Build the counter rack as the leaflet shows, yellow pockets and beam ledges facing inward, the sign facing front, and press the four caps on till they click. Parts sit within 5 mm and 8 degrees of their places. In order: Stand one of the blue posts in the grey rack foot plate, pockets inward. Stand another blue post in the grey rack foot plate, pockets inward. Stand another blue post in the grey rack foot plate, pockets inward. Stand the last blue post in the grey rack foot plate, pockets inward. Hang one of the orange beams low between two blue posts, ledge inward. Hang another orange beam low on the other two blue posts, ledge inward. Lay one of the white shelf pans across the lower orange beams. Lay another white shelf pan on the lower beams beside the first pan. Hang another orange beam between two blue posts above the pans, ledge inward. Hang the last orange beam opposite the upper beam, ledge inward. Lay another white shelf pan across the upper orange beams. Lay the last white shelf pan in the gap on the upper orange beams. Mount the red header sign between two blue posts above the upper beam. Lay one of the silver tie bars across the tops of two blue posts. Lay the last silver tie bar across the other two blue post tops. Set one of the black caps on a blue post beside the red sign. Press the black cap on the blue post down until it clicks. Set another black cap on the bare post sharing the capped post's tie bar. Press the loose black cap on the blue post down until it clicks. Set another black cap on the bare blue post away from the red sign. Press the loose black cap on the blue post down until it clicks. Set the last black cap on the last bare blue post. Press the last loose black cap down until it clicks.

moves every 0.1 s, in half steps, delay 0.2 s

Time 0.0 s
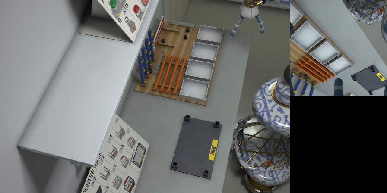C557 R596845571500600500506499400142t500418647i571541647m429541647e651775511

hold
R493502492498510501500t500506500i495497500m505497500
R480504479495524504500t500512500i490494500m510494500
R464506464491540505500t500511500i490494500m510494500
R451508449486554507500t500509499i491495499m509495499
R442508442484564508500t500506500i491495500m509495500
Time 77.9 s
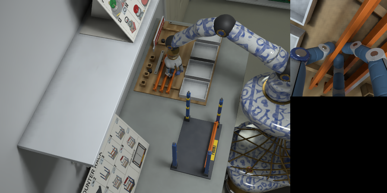C557 R506911554500600500404500529012t500484647i511507646m489506647e559793526

Ri496498500m499501500
Ri496497500
R502504499i496497500
Rt500502499i499499499m502499499
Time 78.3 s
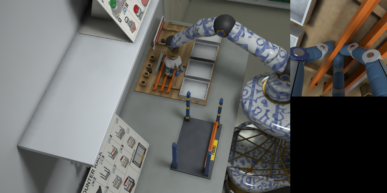C557 R506911554500600500404500529009t500483647i508505646m490506646e559793526

Rt500508497i494495495m508495496
Rt500513494i488492491m514492491
R501496502t500514493i485490489m516491490
R500478500
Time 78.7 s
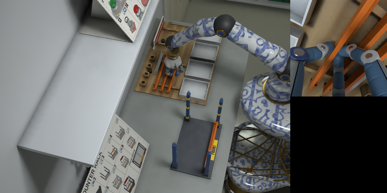C557 R506911554500600500404500529005t500484646i505504645m492504645e559794526

R499458498500494500500
R499444490499478498500
R495438480499462498500
R493438467500444500500
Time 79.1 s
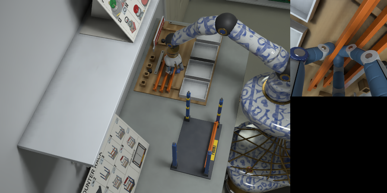C557 R506905554501600500403501525003t500485646i504504645m493504645e561791526

R488440453500432500500
R486446441499430498500
R483454432499430498500
R482460424500428500500
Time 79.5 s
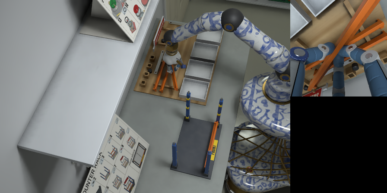C557 R504892545501600500402501482003t500485646i504504645m493504645e565783523

R481464420500428500500
R480472418499428498500
R479478416497430499500
R481484415497430499500
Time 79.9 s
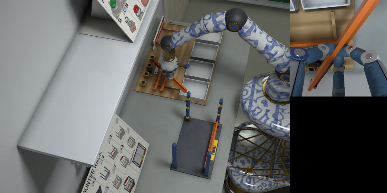C557 R500884529501600501425501434003t500485646i504504645m493504645e567777518

R482488417500428500500
R484492417500428500500
R484494417498430501500
R486498416497430499500
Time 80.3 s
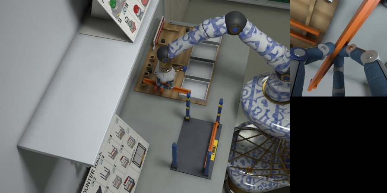C557 R496881513501600501464501407003t500485646i504504645m493504645e566777514

R488504415498430501500
R491508412498430501500
R495510413500428500500
R499516411500428500500
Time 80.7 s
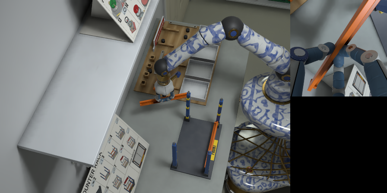C557 R493881492501600500523500403003t500485646i504504645m493504645e563780509

R501522413498430501500
R507528415498430501500
R514534419498430501500
R526544428498430501500
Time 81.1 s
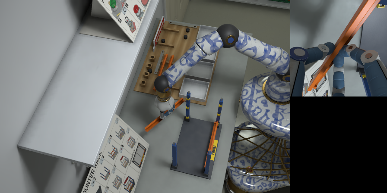C557 R493885473502600500570499429003t500485646i504504645m493504645e558784504

R532548445500436500500
R532544464500452500500
R525534481498470501500
R514516491498486501500
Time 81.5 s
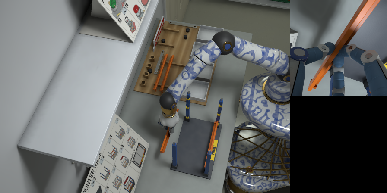C557 R498895459502600501596498471003t500485646i504504645m493504645e554789499

hold
R500498500500500500500
hold
R504498501
R518500498501500504500
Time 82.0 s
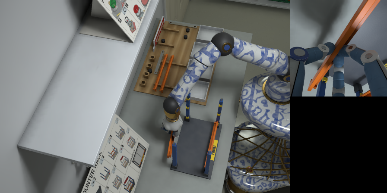C557 R501898457502600500598498481003t500485646i504504645m493504645e554790499

R532502493503500508500
R535500490
R528498490
R516498490
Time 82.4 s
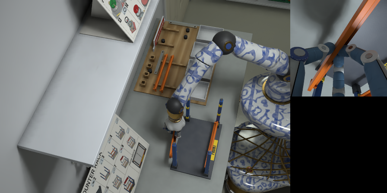C557 R504898456499600501598501481003t500485646i504504645m493504645e555787498

R509498490
R510500492500504500500
R511500496500508500500
R511500496499510498500
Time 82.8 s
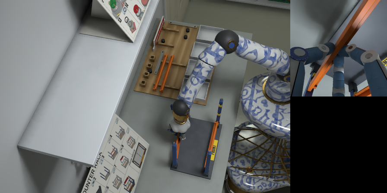C557 R508898454498600501598502481003t500485646i504504645m493504645e557785496

R511500496499510498500
R511500500500508500500
R507500502500508500500
hold
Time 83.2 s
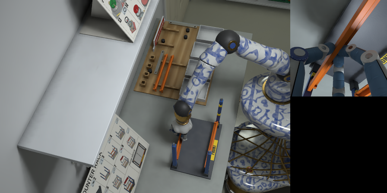C557 R511898453499600501597501474003t500485646i504504645m493504645e558784496

R501500502
hold
hold
hold
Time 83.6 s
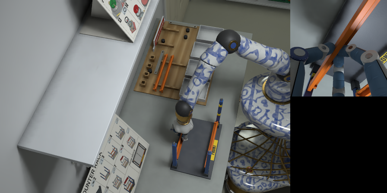C557 R512898454499600501596501471003t500485646i504504645m493504645e558783495

hold
R502504499
R501508497499500498500
R501510497
R500510500
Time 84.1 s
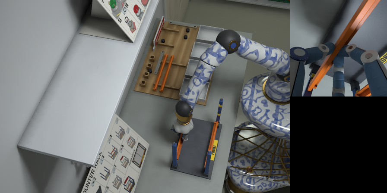C557 R512899454499600501596501471003t500485646i504504645m493504645e558783495

R501510502
R500510500
R500510500
R500508500
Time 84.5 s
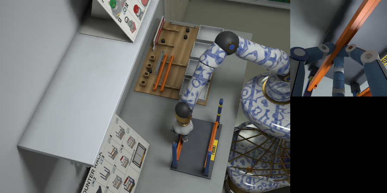C557 R512901453500600501596500471003t500485646i504504645m493504645e557785495

R500504500
hold
hold
R500500500
hold
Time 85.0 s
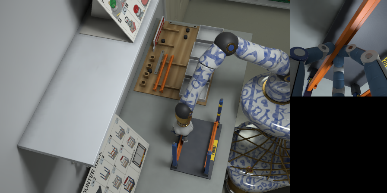C557 R512903453500600501596500471003t500485646i504504645m493504645e556786495

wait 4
Rt500507497i492495495m508495495
Rt500501500i499499500m501500500
Rt500499500i501500500m499500500
Rt500499500i501501500m499501500
Rt500498499i502501499m498501499
Rt500498500i503501500m498501500
Rt500494500i511505501m492504501
Ri514507501m491505501
Rt500498500i514507501m490506502
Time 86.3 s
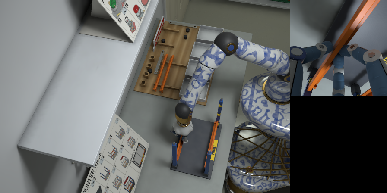C557 R512903453500600501596500471010t500481646i507505645m491506645e556786495

Rt500502500i511506501m491505502
R500492500t500502500i508504501m493504502
R502472499i505502501m494503502
R496452506500504500500i498498501m499500501
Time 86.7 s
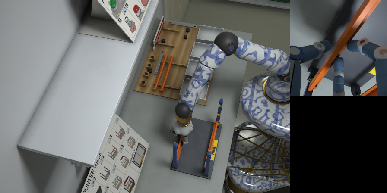C557 R512902453500600501596500471029t500479646i522513646m482511646e556786495

R487440517499514498500i495497501m502499500
R471438538499524498500i494497500m504498499
R455444564500536500500
R449458585500544500500m502499500
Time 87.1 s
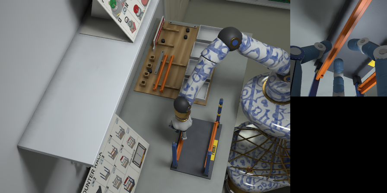C557 R511894455500600501594500466031t500479646i522512647m479512647e559781497

R452474599500546500500
R467486607500550500500
R490494611500556500500
R518498608500560500500
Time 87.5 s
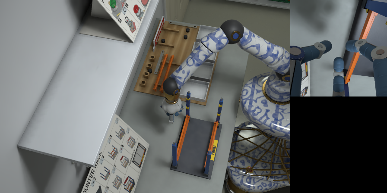C557 R500884475501600500577500436027t500479646i519511647m482511647e562779504

R547502600500562500500
R569508588500564500500
R585514574500566500500
R591524561500566500500
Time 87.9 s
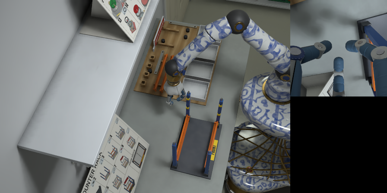C557 R506884497500600500540500408026t500479646i518511647m482510647e568774513

R594538550501566497500
R583550539501560497500
R562562525499548498500
R539564514499534498500
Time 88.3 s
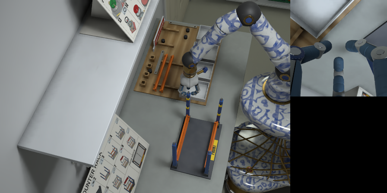C557 R525891510500600500491500400026t500479646i518511647m482510647e578766515

R519558506
R506540500502504499500
R500518500
hold
